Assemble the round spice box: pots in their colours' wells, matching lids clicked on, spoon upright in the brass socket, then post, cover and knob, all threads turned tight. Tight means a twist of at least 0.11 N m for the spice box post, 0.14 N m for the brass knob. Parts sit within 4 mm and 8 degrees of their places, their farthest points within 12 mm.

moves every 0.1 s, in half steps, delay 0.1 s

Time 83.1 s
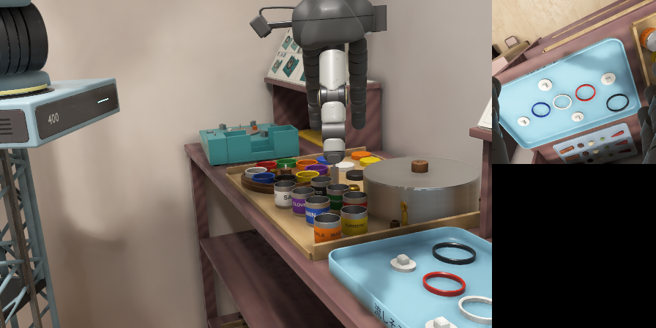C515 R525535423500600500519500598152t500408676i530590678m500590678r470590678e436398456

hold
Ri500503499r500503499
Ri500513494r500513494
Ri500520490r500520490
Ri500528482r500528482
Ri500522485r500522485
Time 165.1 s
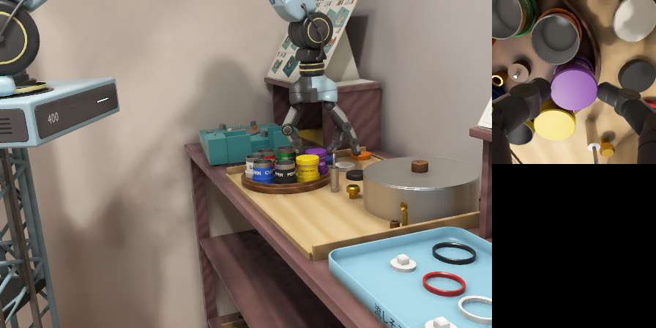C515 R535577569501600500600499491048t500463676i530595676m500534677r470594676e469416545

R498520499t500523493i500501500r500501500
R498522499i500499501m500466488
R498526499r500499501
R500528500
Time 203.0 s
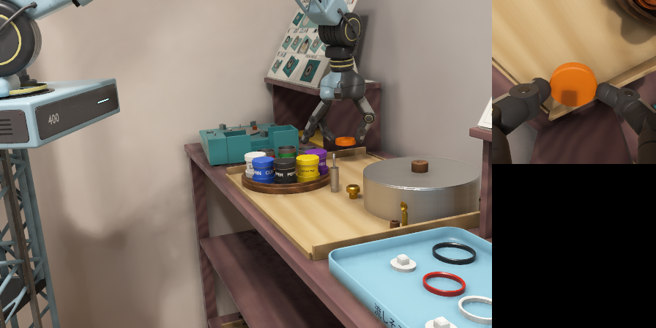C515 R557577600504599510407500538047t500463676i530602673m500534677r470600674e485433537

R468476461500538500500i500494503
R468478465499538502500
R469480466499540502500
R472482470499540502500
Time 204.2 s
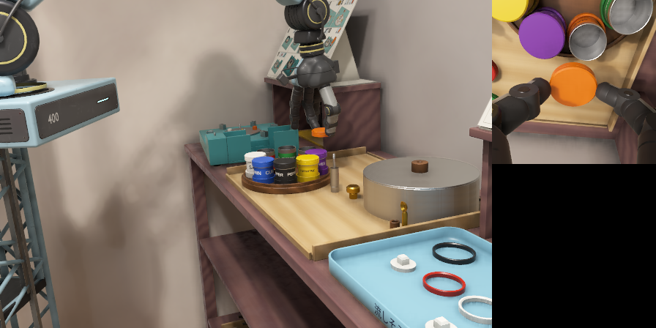C515 R540566582510599504467499594047t500463676i530595676m500534677r470598675e465411543

R481494493500538500500
R483494494498538499500
R483496497497540501500
R484498499499540502500
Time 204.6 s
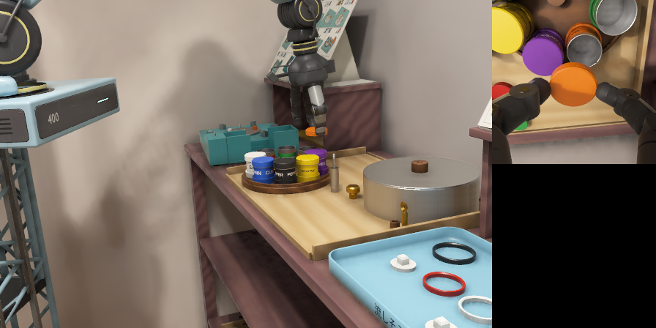C515 R537565580511599501494499600047t500463676i530595676m500534677r470598675e460409548

R486498500500540500500
R487500501500538500500
R487504506498538499500
R487508509498538499500
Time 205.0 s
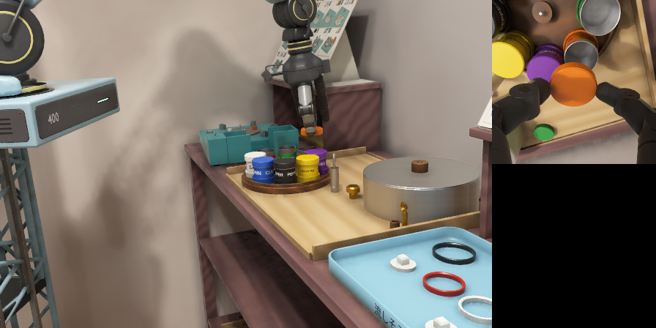C515 R534564580510599498522499598047t500463676i530595676m500534677r470598675e456408553

R489510510500538500500e483512541
R491514511500536500500e490514539
R494520510500532500500e496518533
R496524510500522500500e503518525
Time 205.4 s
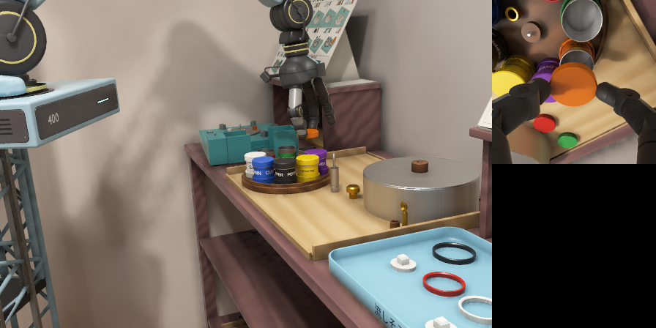C515 R531567582510599495547500588047t500463676i530595676m500534677r470598675e453410561

R497526505500512500500
R500516500
R500506500
hold
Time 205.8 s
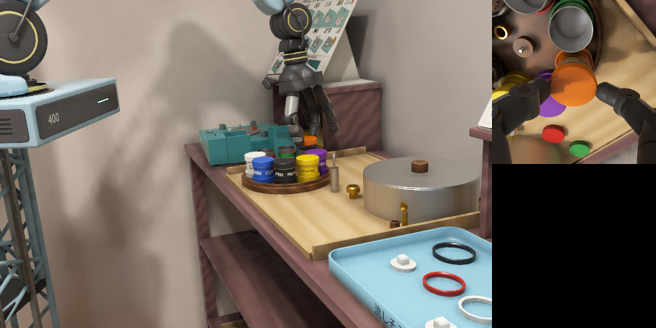C515 R531571583509599494557500582047t500463676i530595676m500534677r470598675e454413565

hold
R501512498
R501524498
R501530498
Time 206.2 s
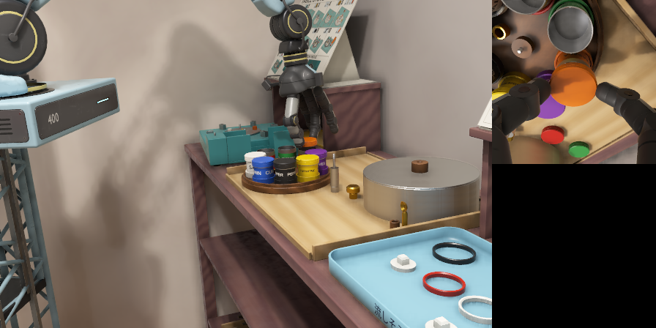C515 R531573583509599494557500582047t500463676i530595676m500534677r470598675e454414565

R500524500
R500514500501502498500
R500510500
hold
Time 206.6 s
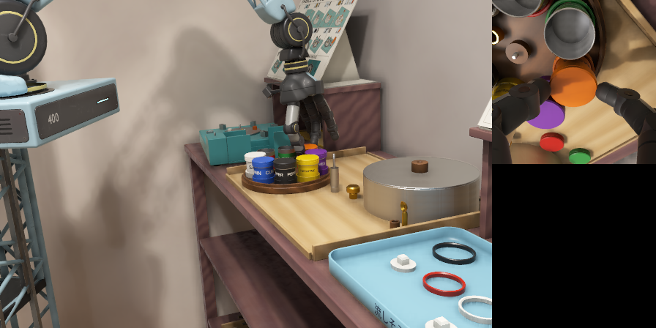C515 R531577583509599494557499582047t500463676i530595676m500534677r470598675e457416566

hold
hold
R500512500t500514496i500501499m500480495
R500516500t500521494i500502499m500470490r500500499
R500520500t500524493i500501499m500466489
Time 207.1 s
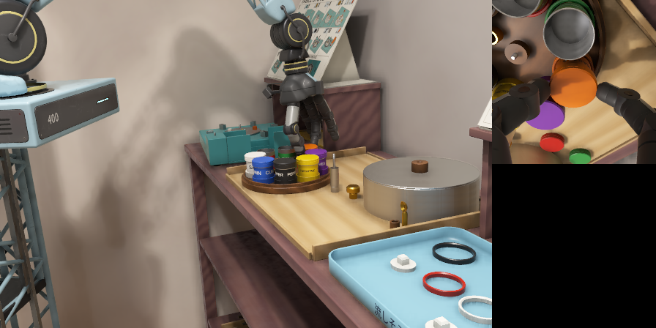C515 R531577583510599494557499582047t500463675i530595676m500534677r470598675e457417566

R500522500r500499500
R500526500i500499500m500466488r500498501
R500528500
hold
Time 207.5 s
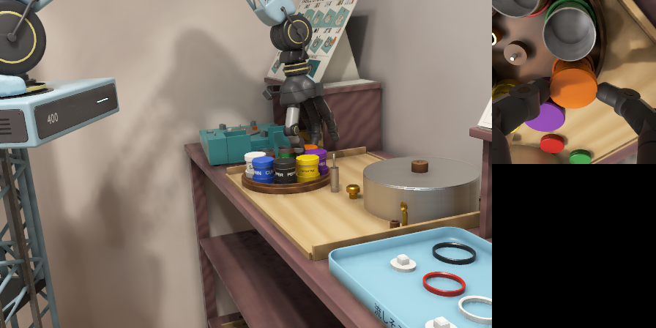C515 R531578583510599494557499582046t500463675i530595676m500533676r470596675e457417567

hold
hold
R497512501t500512497m500482496
R497502501t500501500m500499500
R497500501t500499500m500500501
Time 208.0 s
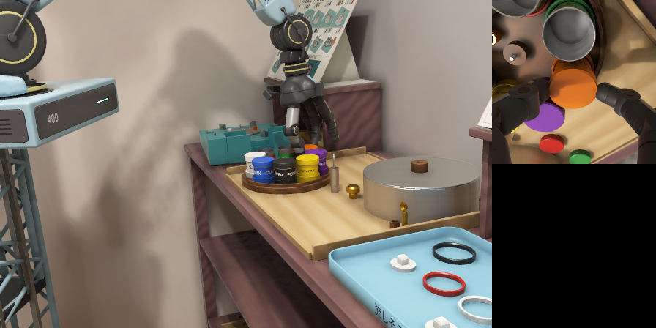C515 R531578583510599495557499582047t500463675i530595676m500533676r470595676e457417566

hold
Rt500499500m500499500
Ri500502499m500501500r500502499
R500500500t500498500m500502500
R500488500t500498500
R504472498500498500500
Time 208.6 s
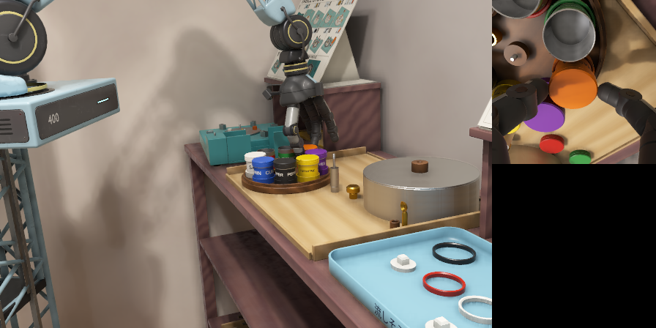C515 R531578583510599495557499582052t500460675i530596675m500536677r470596676e457417566

R513456491502490501500
R527450484501480503500t500499500i500513493m500503500r500514492
R543458477501470503500t500498501i500516491m500504501r500517490
R551474471501464503500i500521487r500516490
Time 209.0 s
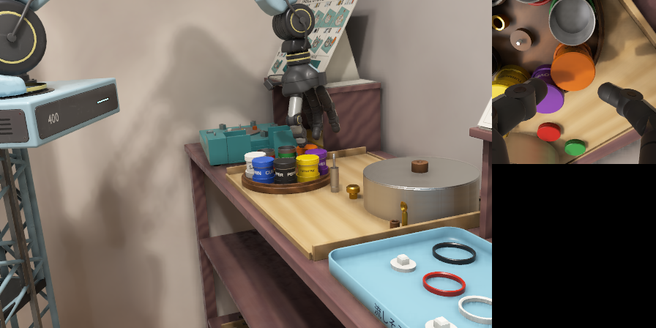C515 R534570581509599496552499586055t500459675i530598674m500537677r470599674e456413561

R555486469501460503500i500516489r500514490e537506452
R556494467502460504500t500499500i500513491r500511492e542512453
R555502469502460504500m500501500
R556508467501460503500i500504497r500506495
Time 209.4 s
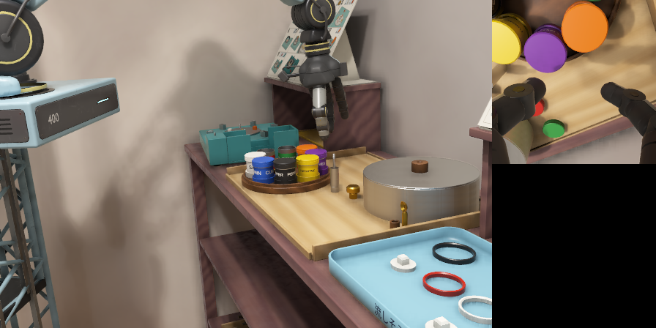C515 R543566576508600498530500595060t500457676i530619662m500540678r470617663e463413552

R556510467501460503500
R555510469502460501500
R555516469502462501500
R555518469501460503500
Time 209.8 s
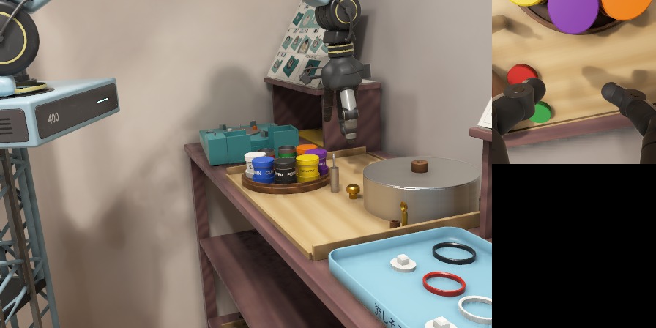C515 R556568569506600501498500600061t500457676i530625657m500541678r470624657e473419542

R554520470501460503500
R555522469501460503500
R556524467499460502500
R557528470499460502500
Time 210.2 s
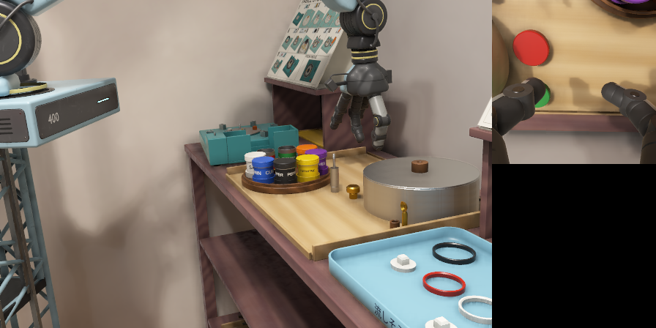C515 R567572563503600502469499595061t500457676i530625657m500541678r470625657e482427533

R557530470499462502500
R555532469499462502500
R551534471499464502500
R545538477499466502500
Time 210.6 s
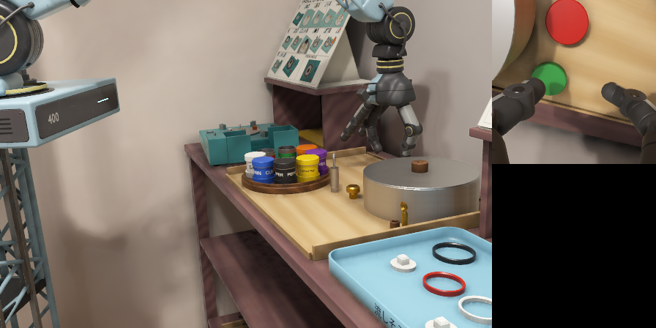C515 R577577558501600501447499585061t500457676i530625657m500541678r470625657e491439526

R533536481500476500500
R519530488501486498500
R508514495499494497500
R503504499
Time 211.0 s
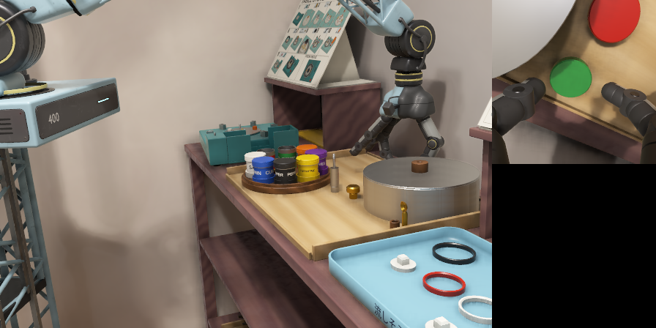C515 R586585553499600501430499571061t500457676i530625657m500541678r470625657e497449522

R500500500e500500512
hold
hold
R499510502
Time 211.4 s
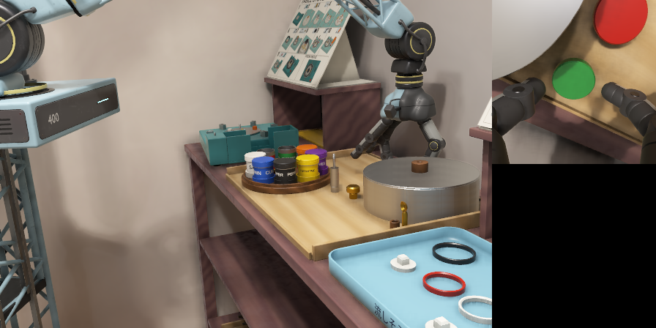C515 R586586552500600500429500571061t500457676i530625657m500541678r470625657e497449523

R499522502
R499526502
R500522500t500502500m500498500
R498514499t500505500m500495500
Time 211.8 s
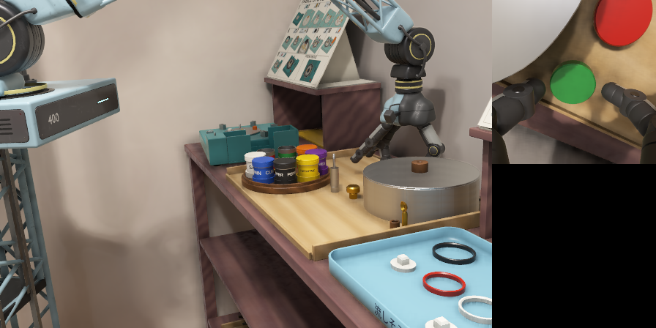C515 R586589553500600501429500571061t500457676i530625657m500541678r470625657e497451524

R500508500t500509500m500492500
Rt500511500m500489500
Rt500504499m500494499r500499502
Rt500507498i500496504m500488497r500494505
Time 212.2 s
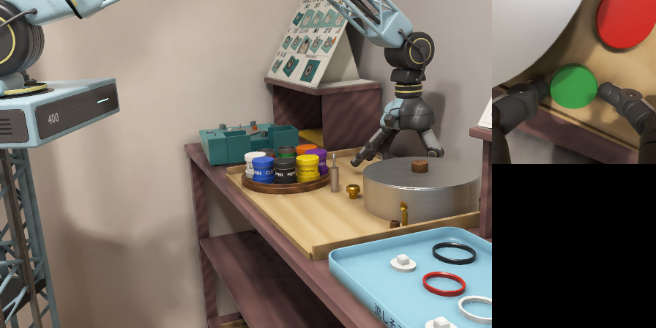C515 R586591553501600500429500571051t500462676i530625657m500536678r470625657e498452524

Rt500510497i500491507m500483495r500493506
Ri500491507m500484496r500490508
Rt500511498i500492506r500493505
R498500499i500492506r500495503
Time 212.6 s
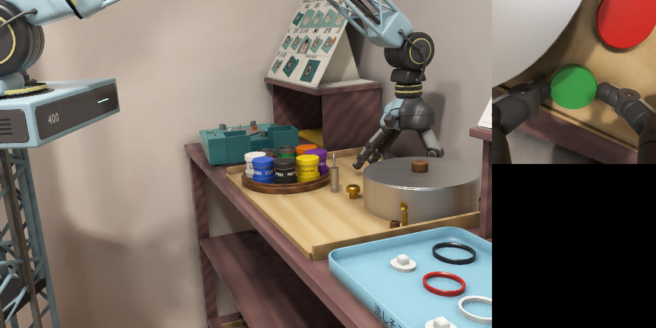C515 R586591553501600500429500571048t500463675i530619662m500534677r470616665e498452524

R497490501i500492505r500498501
R493474503502504501500i500492505m500485497r500501499
R478450512502512501500i500492505
R460436522501522503500i500492505
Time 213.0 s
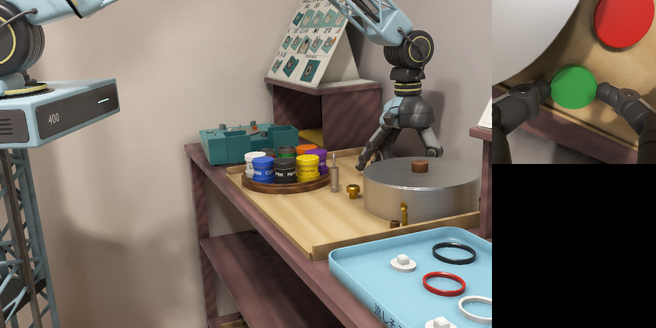C515 R586589553500600501430500571048t500463676i530608670m500534677r470604673e497451524

R441436534499530502500i500492505m500484496r500505497
R431446539499536502500
R425456540500538500500
R425464540500538500500
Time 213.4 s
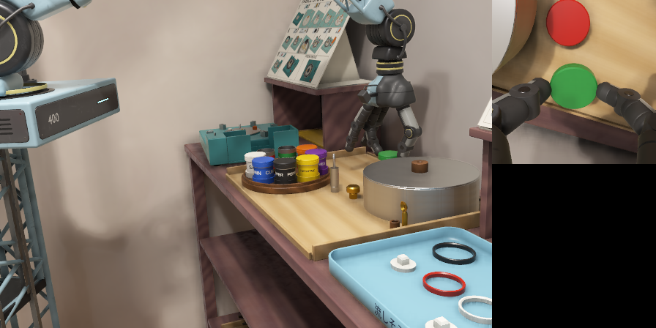C515 R575577559500600501445499584048t500463676i530599675m500534678r470605672e489436528

R424472542499540502500
R424476542499540502500e452452546
R424480542499538502500e451454547
R424484542502538501500e452458543
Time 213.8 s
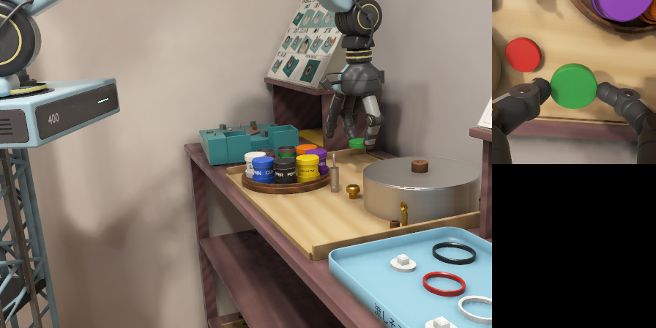C515 R560571567501600501471499596048t500463676i530598675m500534678r470608670e479424536

R425488540501538503500e453464541
R425490540499538502500e453468541
R424490542499538502500
R424494542500540500500
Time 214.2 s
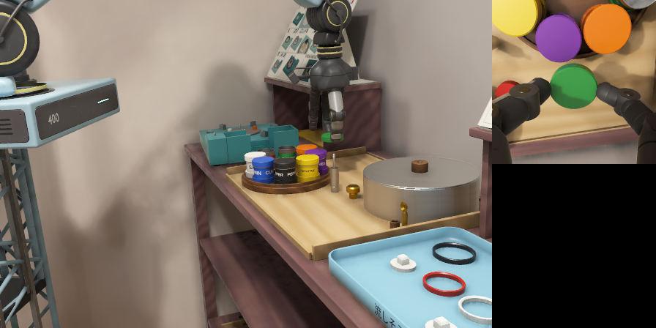C515 R544568576501600501498499600048t500463676i530598675m500534678r470608670e469416545

R425498540500540500500
R427504541499538502500
R431508539499534502500
R441512534499530502500
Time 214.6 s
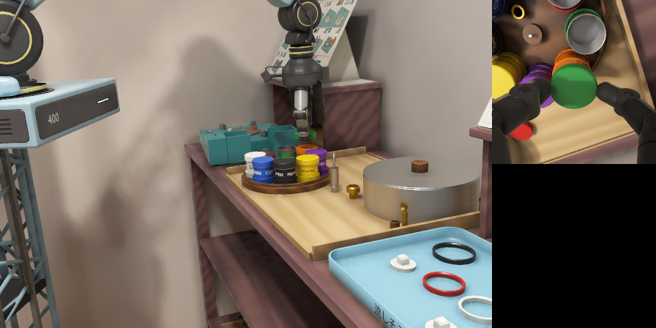C515 R529568584501600501526499597048t500463676i530598676m500534678r470608670e459411553

R457516523499520502500
R475518513502512501500
R490512505502506501500
hold
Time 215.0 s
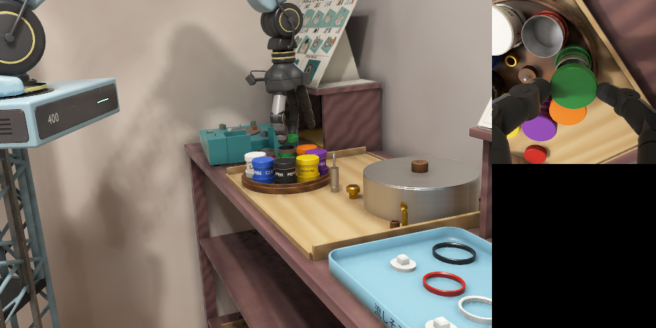C515 R519571590500600501541499591048t500463676i530598676m500534678r470608670e455410558

hold
hold
R498514499
R498526499
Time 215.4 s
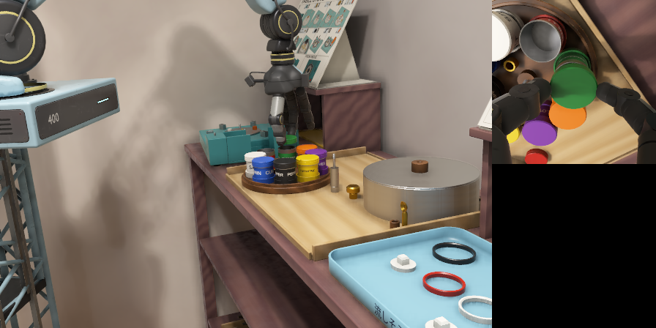C515 R519571590500600501542499591048t500463676i530598676m500534678r470608670e455410558

R498530499
R501524498499500497500
R501516498
R500510500
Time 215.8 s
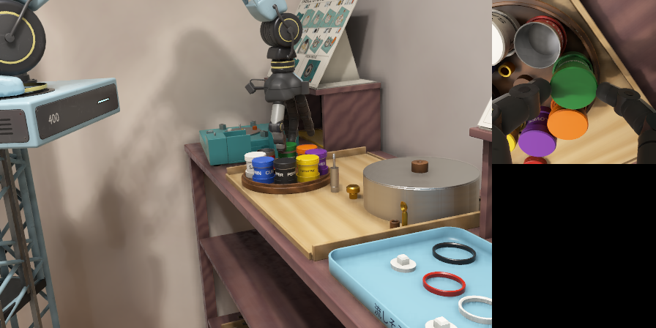C515 R519576590500600501542499591048t500463676i530598676m500534678r470608670e458413560

R500508500
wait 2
R500512500t500517496i500502498m500475493r500501499
R500516500t500523493m500467488
R500520500i500500499m500466488
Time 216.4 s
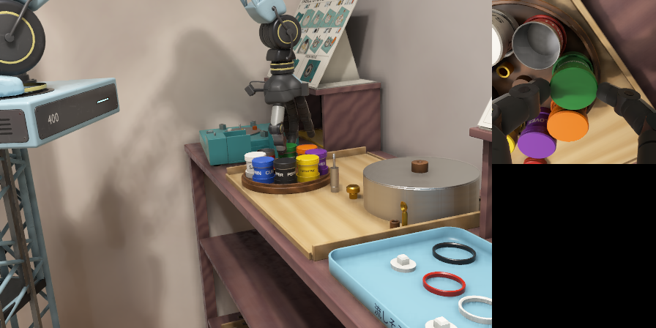C515 R519577590501600501542499591047t500463675i530598675m500534677r470608670e458414560

R500522500i500496501r500502499
R500524500
R500528500
hold
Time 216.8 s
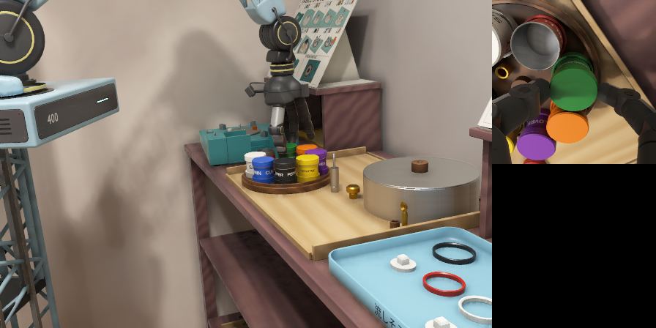C515 R519578590501600501542499591046t500464675i530596675m500533676r470607671e458414561

hold
R498524499
hold
R498522499t500517496m500475493
R498512499t500506499m500491499e503506507
R498502499t500499500m500499500e497500505
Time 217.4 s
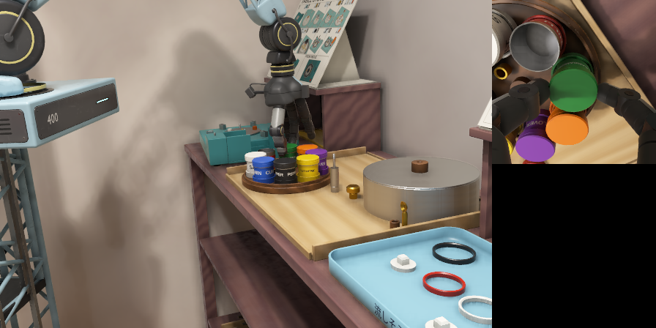C515 R519578590502600501542499591046t500463675i530595676m500533676r470608670e458414561

R498500499m500500501e498500503
Rt500499500
Rm500499500
R498502499t500498500i500502499m500501500r500501499
R498500499
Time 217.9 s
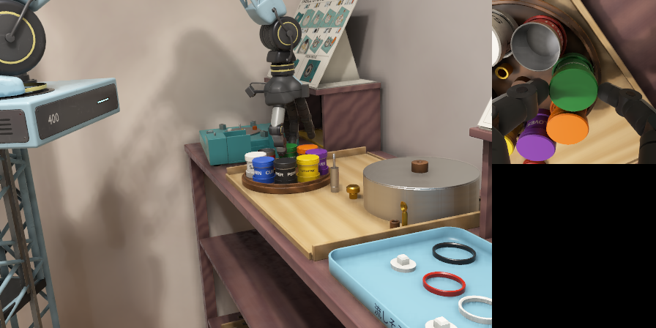C515 R519578590501600501542499591051t500461675i530595676m500535677r470608670e458414561

R499490497t500498500m500501500
R505476496
R516458486500504500500t500500501
R531448473500508500500t500499500i500507497m500502500r500504498
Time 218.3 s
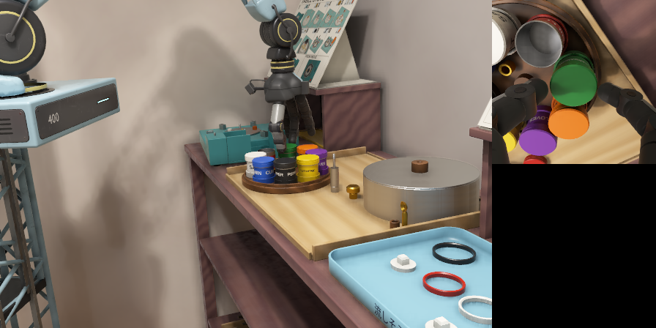C515 R519576589501600501542499591053t500460675i530597675m500536677r470609669e457413560

R550452454500512500500t500498501i500514493m500503501r500509493
R567468438500514500500i500521488m500504501r500512491
R577484430502516501500i500519487r500511491
R578498429501516503500i500514490r500508494
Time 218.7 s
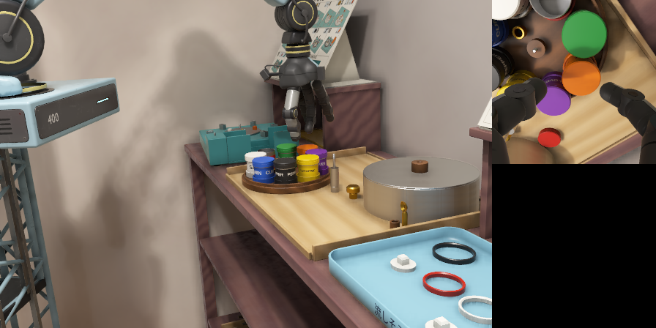C515 R530566579501600501550499587058t500458676i530613666m500539678r470618662e457410554

R575510429500516500500t500499500i500508493e543528477
R577518430498516499500m500501500r500504497
R576524432498516499500
R574530431500516500500
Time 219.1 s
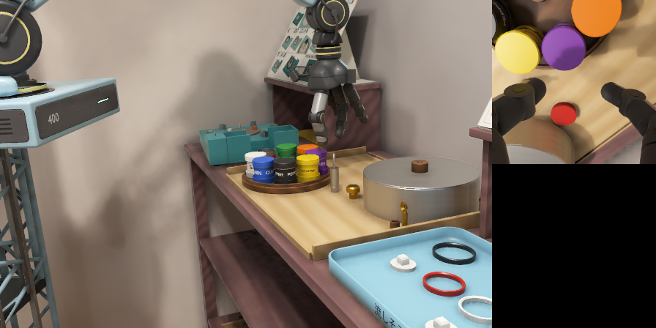C515 R546568565500600500560499580060t500457676i530623658m500540678r470624657e466415548

R570540433501514498500i500501499
R567546438501514498500
R559552447501512498500
R548554457499510497500
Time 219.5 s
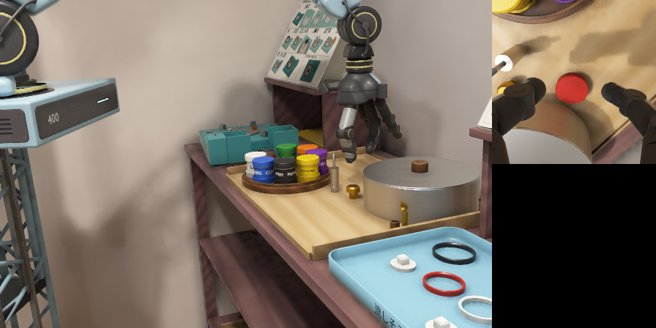C515 R561577552500600501568499574060t500457676i530624657m500541678r470624658e477425543

R529546473499506497500
R512532489
R502516497
hold
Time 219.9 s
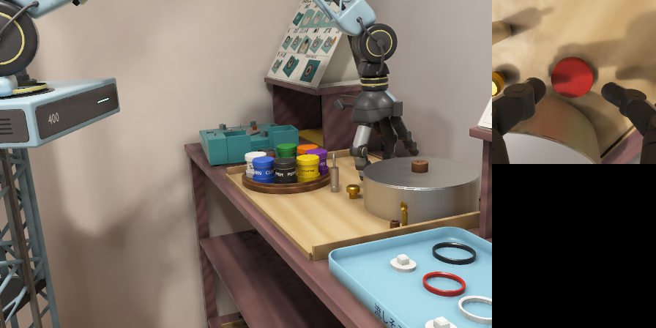C515 R566585547501600501570499571060t500457676i530624657m500541678r470624658e484433540

hold
R500500500500500500500
R500500500
R500502500
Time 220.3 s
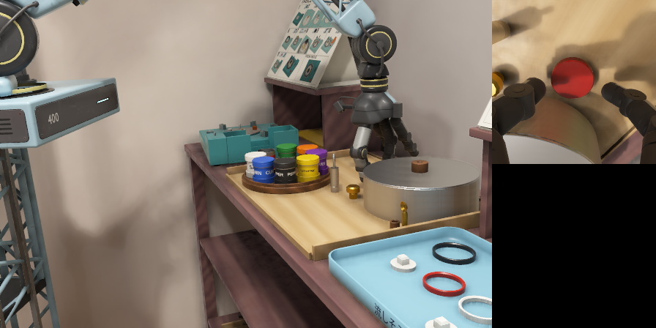C515 R566586547501600501570499571060t500457676i530624657m500541678r470624658e485434540

R498510499
R498520499e506514509
R500526500
R500524500t500502500m500499500
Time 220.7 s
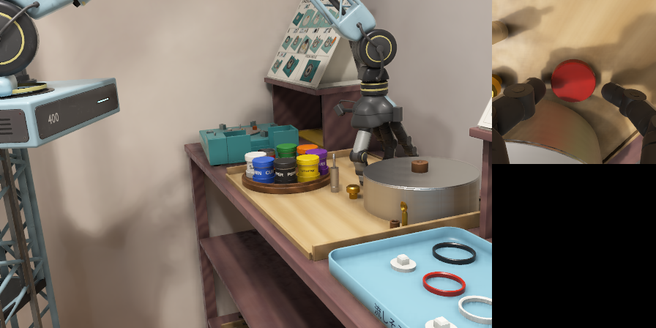C515 R566588547501600501570499571060t500457676i530624657m500541678r470624658e485435541

R500516500t500505500m500495500
R500508500t500509500m500492500
Rt500511500m500489500
Rt500505499i500499501m500495499r500500499
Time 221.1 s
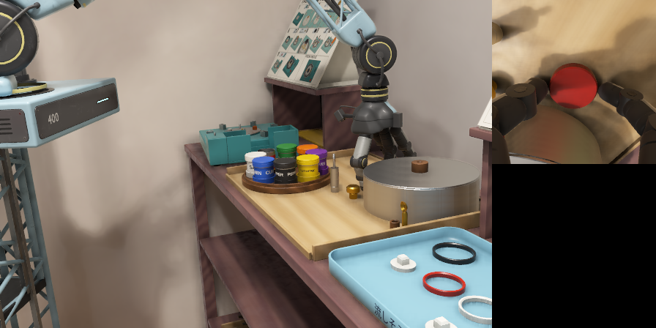C515 R566591547501600500570499571053t500460676i530624657m500536678r470624658e487437541

Rt500509498i500494505m500490497r500497503
Rt500511497i500493506m500485496r500493506
Ri500492506r500492507
Rt500513498i500492506m500486497r500491507
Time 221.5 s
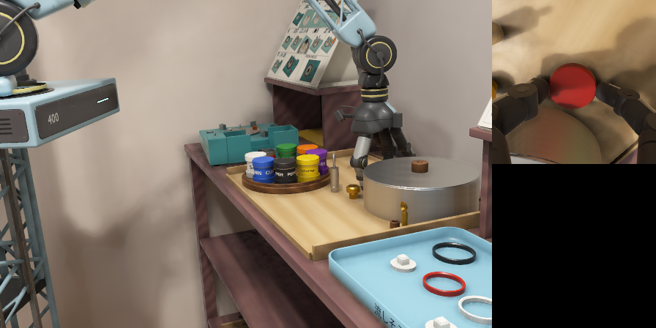C515 R566591547500600500570500571048t500461676i530619661m500533677r470619662e486438542

R502500501i500492506r500492506
R501490503i500492505r500494504
R498474503501498498500i500492505
R489448507501492498500i500492505m500485496
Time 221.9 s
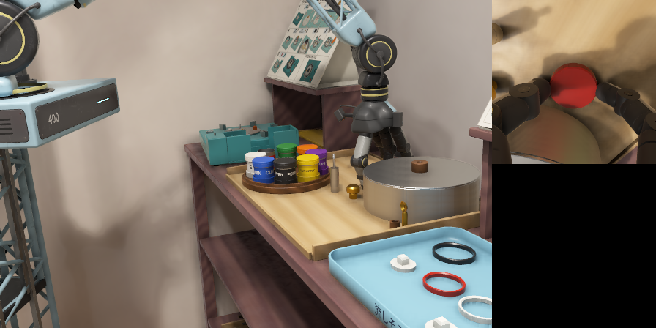C515 R566590547501600500570499571048t500463676i530610668m500534678r470609669e486437542

R478430512500484500500i500492505m500484496r500497502
R467426519500474500500i500492505r500495503
R459434528500466500500i500491504
R453448529499462502500
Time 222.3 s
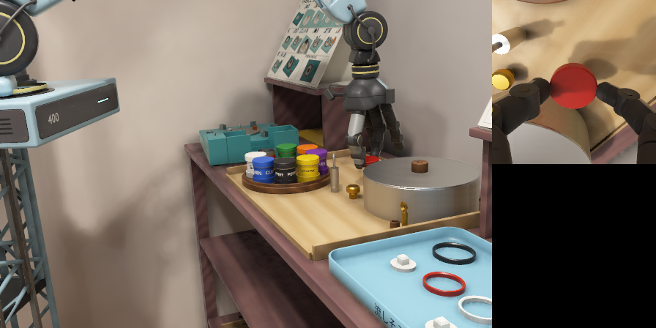C515 R562578550501600501562499578048t500463676i530602673m500534678r470606671e480427540

R453460529499460502500
R452470531501460503500i500498501r500498501
R453476529501462503500
R453480529500462500500
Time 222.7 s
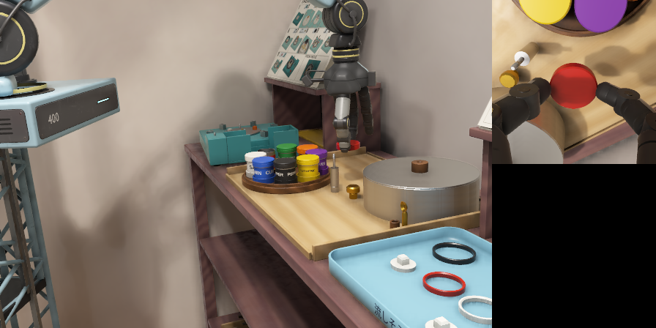C515 R551569557501600501535499594048t500463676i530595676m500534678r470603673e473417539

R452484531500462500500r500498501e472474503
R452486531500462500500
R453488529499462502500
R454492528499462502500
